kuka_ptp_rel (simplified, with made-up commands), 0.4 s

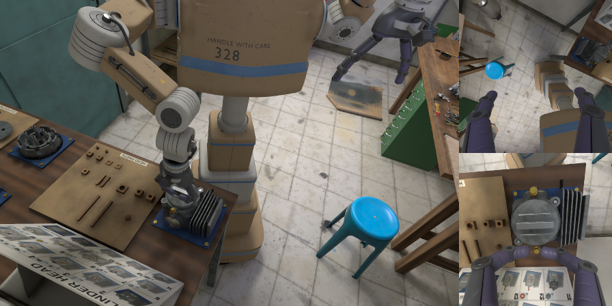R joints 102 17 -120 88 -66 13 102, 416 -205 130, -3 -3 -100, 53 85 -4, 15, tips 0 -16 131, 0 15 130. L joints 164 10 -140 92 -65 71 -117, 345 221 485, 0 0 -100, 0 -100 0, 126, tips 0 75 146, 0 -74 147. Torso joints 630. Base. Camera 841 -165 790, -66 14 -74, 9 99 10

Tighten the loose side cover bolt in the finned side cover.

R: PTP_REL {A1 2.61, A2 -0.93, A3 -3.23, A4 6.03, A5 3.70, A6 -1.51, A7 -29.54}
R: GRIP(14.8)
